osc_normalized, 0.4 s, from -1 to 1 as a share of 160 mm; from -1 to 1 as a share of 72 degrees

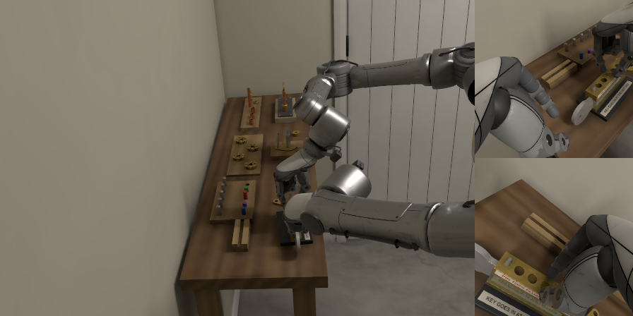R 600 9 85, 1 4 -100, 100 9 1, 5, tips 16 36 134, 17 64 136, 7 49 68, -11 46 60. L 558 189 137, -16 -38 -91, -92 39 0, 12, tips 15 -31 134, 16 -71 136, 7 -47 80, -11 -44 71. Base. Camera 579 1118 810, 12 -88 -46, -99 -8 -10

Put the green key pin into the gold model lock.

[0.000, 0.000, 0.019, 0.000, 0.000, 0.000, 0.85, 0.000, 0.000, 0.000, 0.002, 0.006, 0.000, 0.001, -0.006, 0.052, 0.000, -0.009, 0.057, 0.000, 0.000, 0.000, 0.000, 0.000, 0.000, 0.77, 0.000, 0.000, 0.000, 0.000, 0.000, 0.000, 0.000, 0.000, 0.000, 0.000, 0.000, 0.000, 0.000, 0.000, 0.000]
